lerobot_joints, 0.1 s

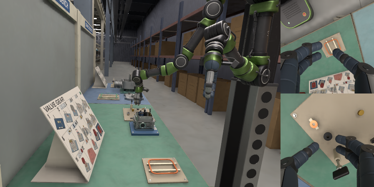R joints 21 20 54 -40 -83 -73, 501 -457 69, 0 0 -100, 50 87 0, 32, tips 0 -25 146, 12 24 147, -12 24 147. L joints 22 -13 136 -23 -90 -149, 359 380 320, 0 0 -100, 50 87 0, 20, tips 0 19 145, 12 -18 146, -12 -18 147. Torso joints 838. Base. Camera 697 1004 437, -14 -97 -19, -99 13 6
{"right_j1.pos": 21.1, "right_j2.pos": 20.5, "right_j3.pos": 53.8, "right_j4.pos": -39.6, "right_j5.pos": -83.2, "right_j6.pos": -73.1, "right_grip.pos": 25, "right_thumb_x.pos": 0.0, "right_thumb_y.pos": -24.8, "right_thumb_z.pos": 145.5, "right_index_x.pos": 11.5, "right_index_y.pos": 24.0, "right_index_z.pos": 146.7, "right_middle_x.pos": -11.5, "right_middle_y.pos": 23.9, "right_middle_z.pos": 146.8, "left_j1.pos": 22.1, "left_j2.pos": -12.9, "left_j3.pos": 136.3, "left_j4.pos": -23.4, "left_j5.pos": -89.7, "left_j6.pos": -149.1, "left_grip.pos": 16, "left_thumb_x.pos": 0.0, "left_thumb_y.pos": 19.1, "left_thumb_z.pos": 145.4, "left_index_x.pos": 11.5, "left_index_y.pos": -17.9, "left_index_z.pos": 146.3, "left_middle_x.pos": -11.5, "left_middle_y.pos": -18.2, "left_middle_z.pos": 146.7, "t1.pos": 838.2, "forward.pos": 0.0, "left.pos": 0.0, "turn_left.pos": 0.0}

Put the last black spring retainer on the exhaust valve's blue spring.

{"right_j1.pos": 21.2, "right_j2.pos": 22.0, "right_j3.pos": 48.7, "right_j4.pos": -40.0, "right_j5.pos": -80.4, "right_j6.pos": -70.9, "right_grip.pos": 25, "right_thumb_x.pos": 0.0, "right_thumb_y.pos": -24.9, "right_thumb_z.pos": 145.5, "right_index_x.pos": 11.5, "right_index_y.pos": 24.1, "right_index_z.pos": 146.6, "right_middle_x.pos": -11.5, "right_middle_y.pos": 24.0, "right_middle_z.pos": 146.8, "left_j1.pos": 22.1, "left_j2.pos": -12.8, "left_j3.pos": 136.3, "left_j4.pos": -23.4, "left_j5.pos": -89.7, "left_j6.pos": -149.1, "left_grip.pos": 16, "left_thumb_x.pos": 0.0, "left_thumb_y.pos": 18.8, "left_thumb_z.pos": 145.6, "left_index_x.pos": 11.5, "left_index_y.pos": -17.5, "left_index_z.pos": 146.4, "left_middle_x.pos": -11.5, "left_middle_y.pos": -18.1, "left_middle_z.pos": 146.7, "t1.pos": 838.2, "forward.pos": 0.1, "left.pos": 0.0, "turn_left.pos": 0.0}
